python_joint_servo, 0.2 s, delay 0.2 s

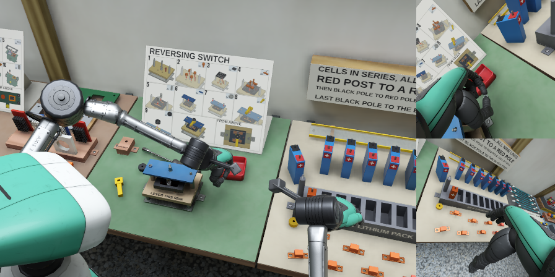R joints 74 65 -39 109 -113 89 -147, 535 -309 1069, 0 0 -100, 100 0 0, 96, tips 15 -12 123, 21 106 124, 4 106 125, -13 107 122, -28 104 102. L joints 127 19 -126 95 76 -61 96, 582 48 935, 0 -1 -100, -97 -25 1, 0, tips 18 -35 106, 19 -56 108, 7 -44 67, -9 -41 60, -21 -40 55. Torso joints 223. Base. Camera -41 -550 1926, 50 52 -69, 68 -73 -5
right.servo_j([1.286, 1.138, -0.682, 1.898, -1.977, 1.559, -2.568])
right.gripper.move(0.096)
right.move_thumb(0.015, -0.012, 0.123)
right.move_index(0.021, 0.106, 0.124)
right.move_middle(0.004, 0.106, 0.125)
right.move_ring(-0.013, 0.107, 0.122)
right.move_little(-0.028, 0.104, 0.102)
left.servo_j([2.220, 0.323, -2.201, 1.663, 1.330, -1.067, 1.675])
left.gripper.move(0.000)
left.move_thumb(0.018, -0.035, 0.106)
left.move_index(0.019, -0.056, 0.108)
left.move_middle(0.007, -0.044, 0.067)
left.move_ring(-0.009, -0.041, 0.060)
left.move_little(-0.021, -0.040, 0.055)
torso.move(0.223)
base.move(0.000, 0.000, 0.000)

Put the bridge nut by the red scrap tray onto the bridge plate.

right.servo_j([1.284, 1.138, -0.682, 1.897, -1.977, 1.557, -2.569])
left.servo_j([2.228, 0.224, -2.178, 1.567, 1.514, -1.419, 2.077])
left.move_thumb(0.018, -0.038, 0.105)
left.move_index(0.019, -0.053, 0.107)
left.move_middle(0.007, -0.044, 0.068)
left.move_ring(-0.010, -0.041, 0.060)
